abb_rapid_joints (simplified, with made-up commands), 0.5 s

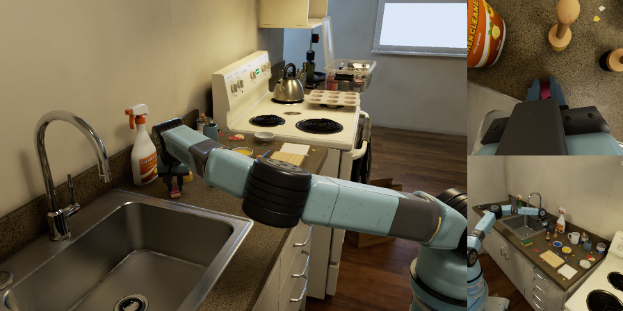R joints 93 -71 97 80 61 66 24, 741 560 932, 37 -8 -93, -23 -97 0, 22. Camera -332 780 1507, 85 -34 -40, -37 -93 -1
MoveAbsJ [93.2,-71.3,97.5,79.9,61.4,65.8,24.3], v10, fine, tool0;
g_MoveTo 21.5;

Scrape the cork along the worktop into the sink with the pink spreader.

MoveAbsJ [92.9,-71.6,97.2,79.9,61.2,66.3,26.0], v10, fine, tool0;
g_MoveTo 0.0;
